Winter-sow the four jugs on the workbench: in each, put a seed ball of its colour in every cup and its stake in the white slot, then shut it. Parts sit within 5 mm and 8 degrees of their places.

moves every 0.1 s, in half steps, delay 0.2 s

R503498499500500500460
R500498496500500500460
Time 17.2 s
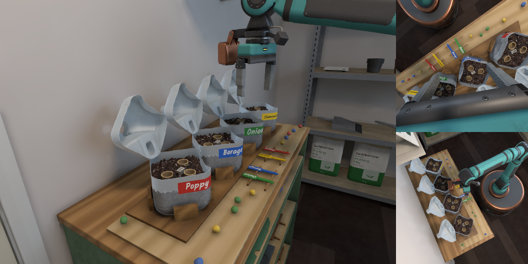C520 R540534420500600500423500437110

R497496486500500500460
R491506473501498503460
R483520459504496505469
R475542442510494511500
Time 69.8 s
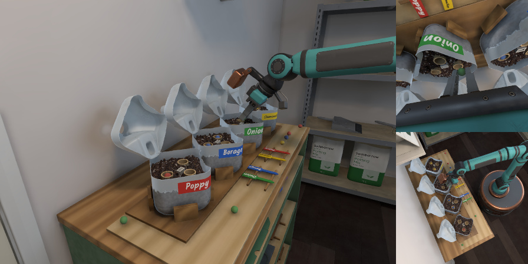C520 R541568471451582530447500415017

R511528580
R509528553
R505520529
hold
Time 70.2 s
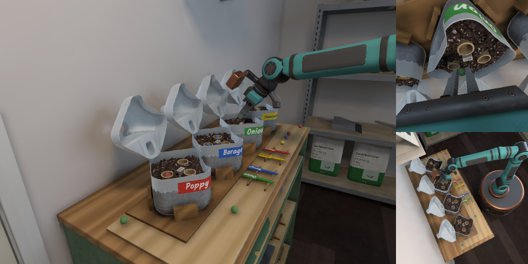C520 R543574490451582530447500415017

hold
R503498499
hold
hold
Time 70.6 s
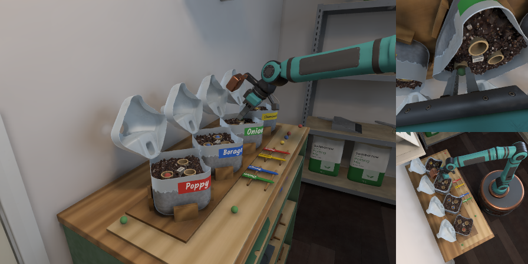C520 R543576493451582531447500415017

hold
hold
R499498497
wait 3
R501498498500500500512
hold
hold
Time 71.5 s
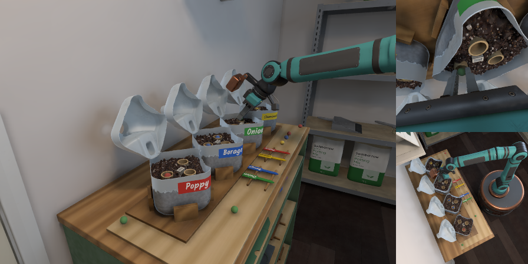C520 R543576493451582531447500415017

hold
R504494498
R513480498
R528466501
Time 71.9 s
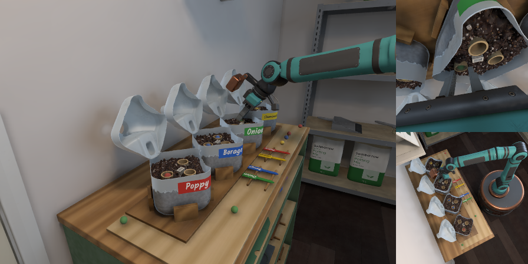C520 R543576493451582531447500415029

R555454506
R585454511
R616462518
R636478523
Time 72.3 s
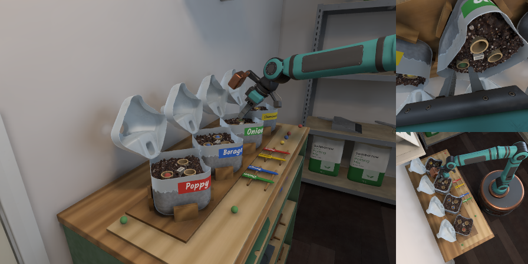C520 R546573493451582531447500415029

R647496528
R650516532
R648534535
R641550538
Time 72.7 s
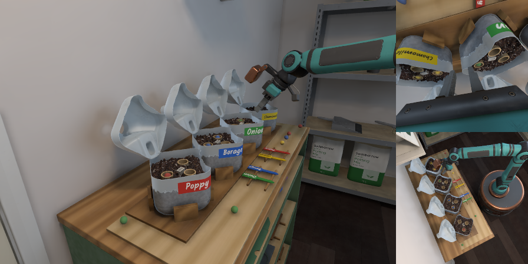C520 R565568496451582530447500415029

R634566541
R626576543
R612582544
R597586541
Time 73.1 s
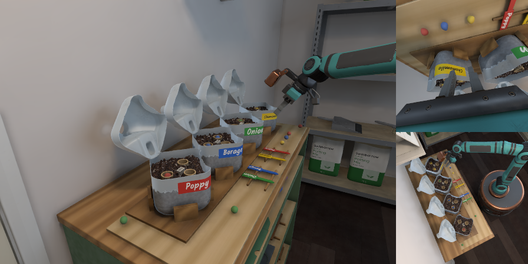C520 R587575502451582530447500415029

R570580534
R545570526
R524544515
R510524506
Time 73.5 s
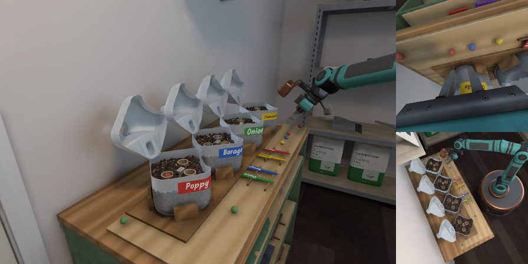C520 R603588509451582530447500415029

hold
hold
hold
R497512498
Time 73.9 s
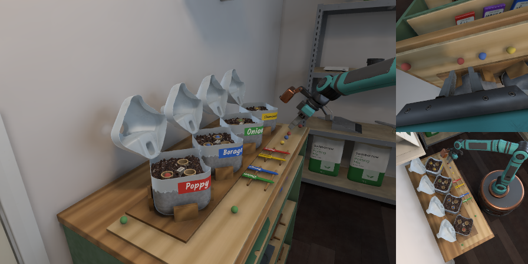C520 R606594511451582530447500415029

R494524501
R491538504
R491540504
R492536502
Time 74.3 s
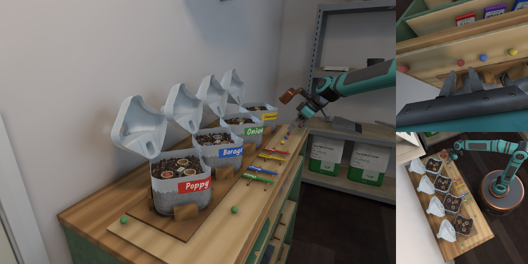C520 R606596511451582530447500415029

R493528500
hold
hold
hold
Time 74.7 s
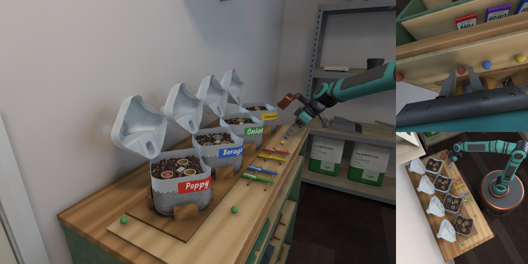C520 R604602512451582530447500415029

R501498498500500500497
hold
R501498498500500500497
hold
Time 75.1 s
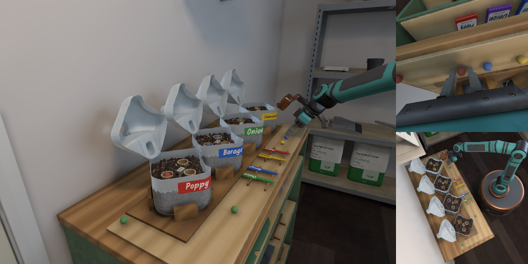C520 R604603512451582530447500415026

R499498497500500500497
hold
R499498497500500500497
hold
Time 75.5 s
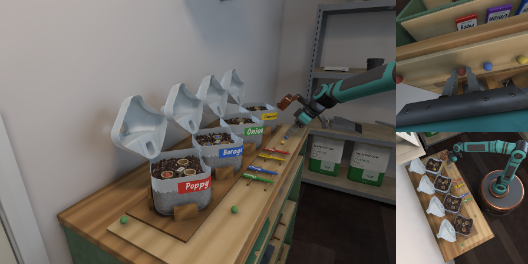C520 R604603512451582530447500415021

R501496498500500500497
hold
R499494497
R496486488
R490472475
R479458454
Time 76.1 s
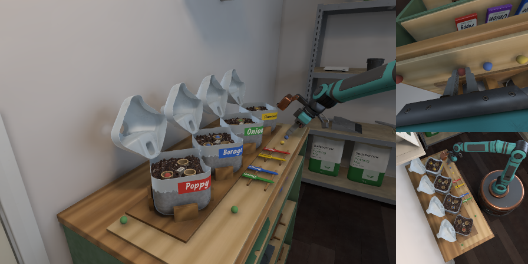C520 R604603512451582530447500415017

R467448435
R452440414
R440436399
R429434390
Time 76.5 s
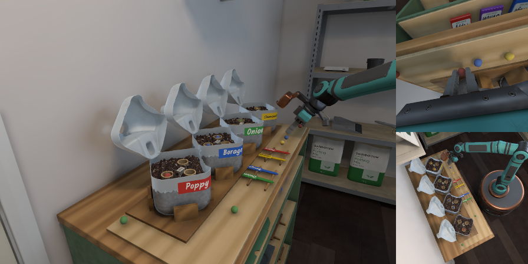C520 R602598507451582530447500415017

R422436388
R416438389
R412440391
R409440392
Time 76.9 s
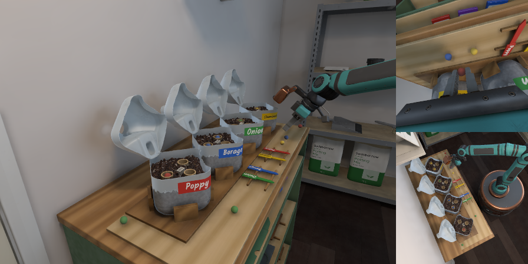C520 R592588491452582531447500415017

R406442394
R402446397
R398448399
R394452401499498502500
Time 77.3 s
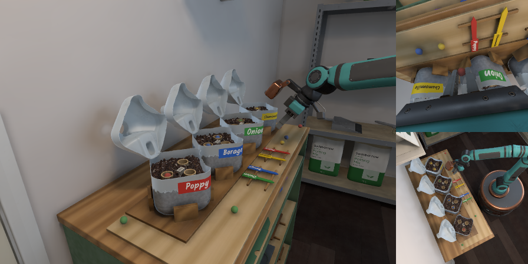C520 R578580475452582531447500415017

R391454402
R390458404
R387460406
R384466407
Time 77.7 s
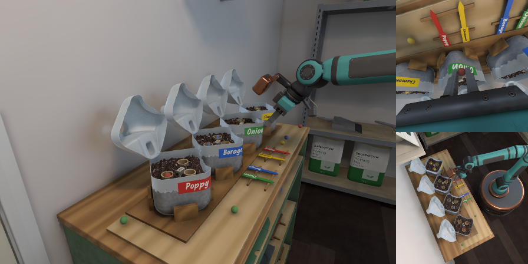C520 R561572460452582530447500415017

R383468408
R380474409
R380478409
R379484411
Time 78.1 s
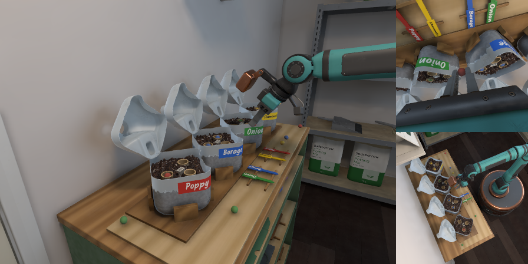C520 R544567446452582530447500415017

R377490410
R377496410
R377502410
R380510409
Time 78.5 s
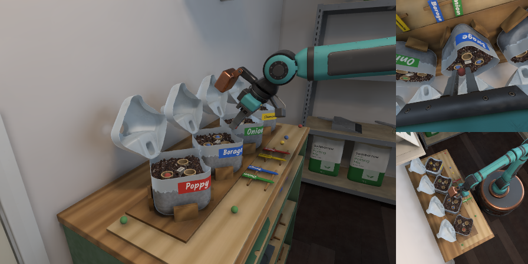C520 R525564432452582530447500415017

R383518408
R387526409
R395534411
R410538421
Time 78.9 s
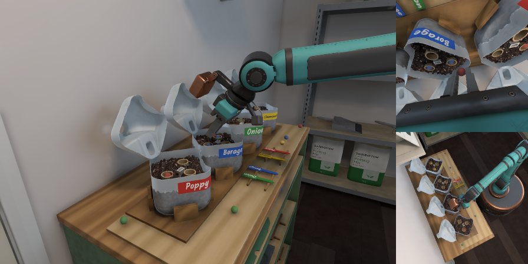C520 R506565418452582530447500415017

R427542431
R451538451
R469532467
R486522482
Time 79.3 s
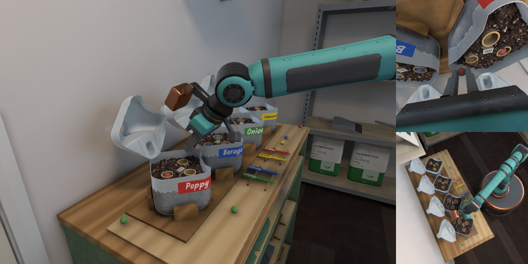C520 R490571405452582530447500415017

hold
hold
hold
hold
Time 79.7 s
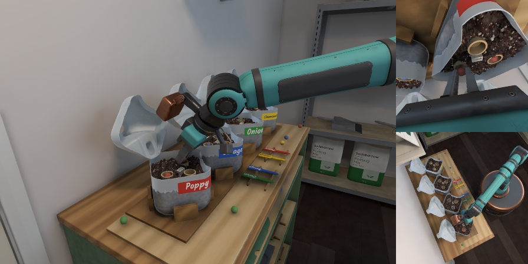C520 R486576401451582530447500415017

hold
hold
R503496502
hold
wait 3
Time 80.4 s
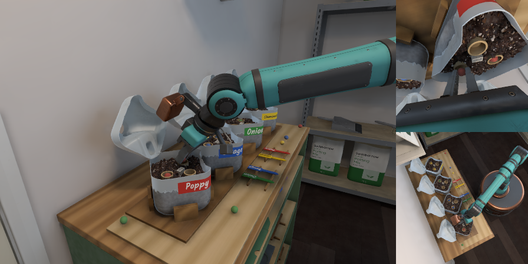C520 R486576401451582530448500415017

R503498499500500500512
hold
hold
R503496499
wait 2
R508488498
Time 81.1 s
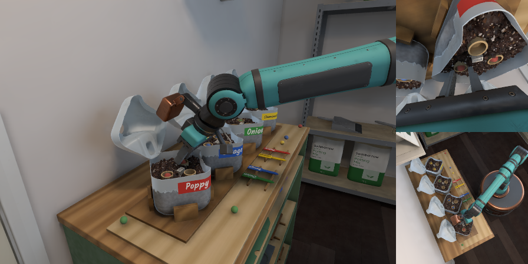C520 R486576401451582530448500415029

R519474493
R539460482
R565452467
R590454454
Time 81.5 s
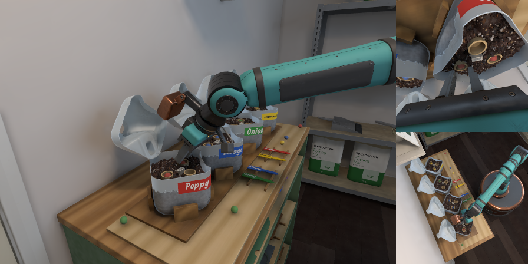C520 R487574401451582530448500415029

R609464443
R616482438
R612508438
R599540439
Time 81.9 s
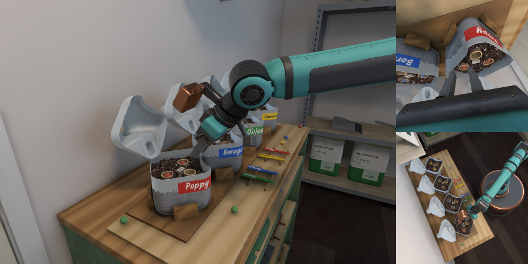C520 R500568394451582530448500415029

R586572441
R574596445
R561608451
R545604462
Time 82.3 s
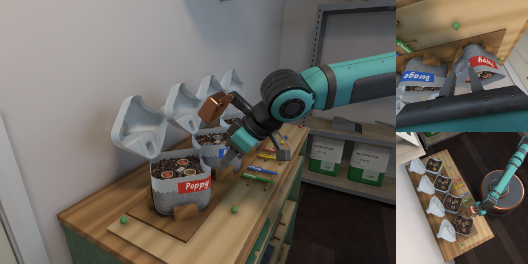C520 R515574384451582530447500415029

R529590473500500500500
R517566484
R509540494
R505516496
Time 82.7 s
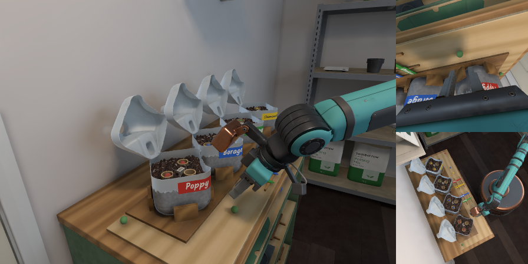C520 R522590379451582530447500415029

hold
hold
hold
hold
R499510502
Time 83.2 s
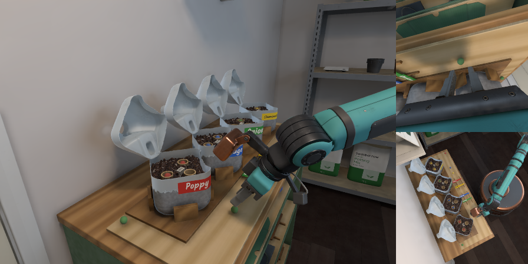C520 R523594378451582530447500415029

R496524502
R492538505
R492542505
R492536505
R495528504
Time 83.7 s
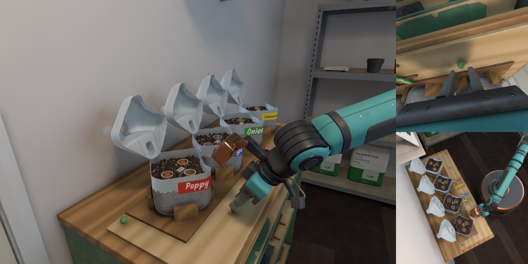C520 R522598379451582530447500415029

hold
hold
R502500501
R503498499500500500497
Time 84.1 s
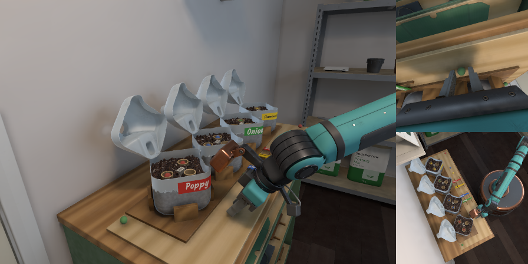C520 R521602379451582530447500415029

hold
R503498499500500500497
hold
R503498499500500500497
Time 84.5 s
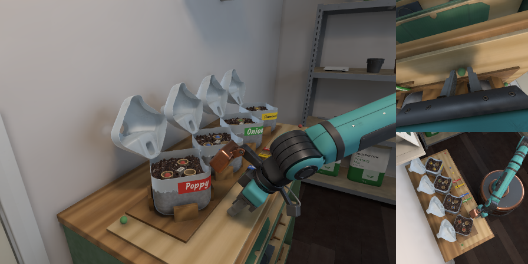C520 R521603379451582530447500415024

hold
R503498499500500500497
hold
R502496501500500500497
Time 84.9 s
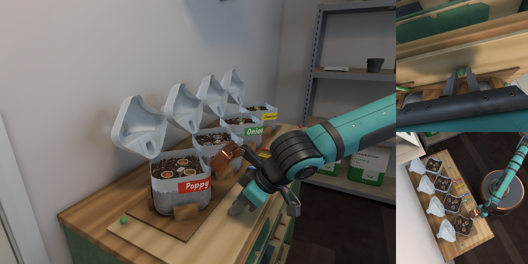C520 R521603379451582530447500415018

hold
R502494501
R506480506
R509462515
R515440533
R520424550
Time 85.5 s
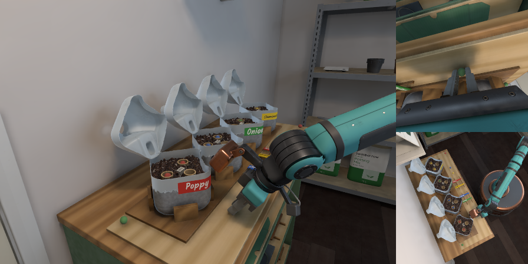C520 R521602379451582530447500415017

R526410572
R529400589
R531400602
R529404608
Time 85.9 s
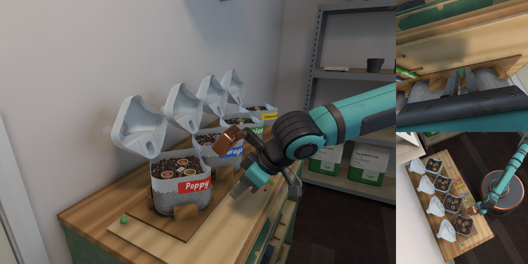C520 R523592386452582530447500415017

R530410615
R528418621
R527428627
R525438634
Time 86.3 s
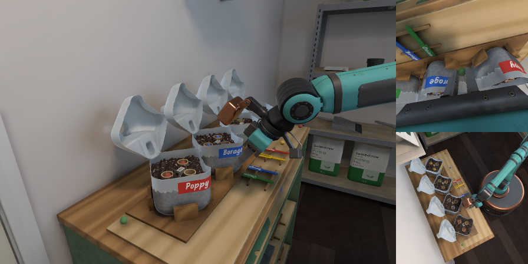C520 R528576405451582530448500415017

R522450639
R518462641
R516476644
R514488648
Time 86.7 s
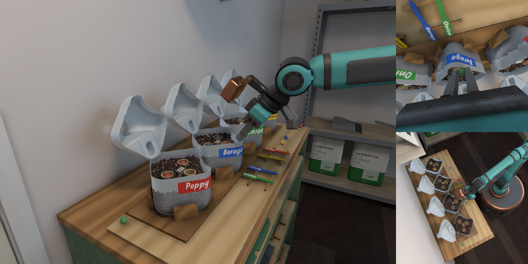C520 R531567425451582529448500415017

R511502648
R510512647
R506524642
R505532635
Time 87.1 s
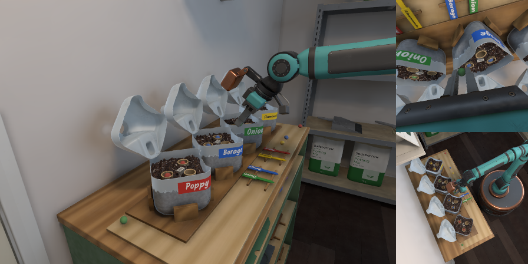C520 R533565445451582529448500415017

R503540620
R503540598
R502538569
R501532543
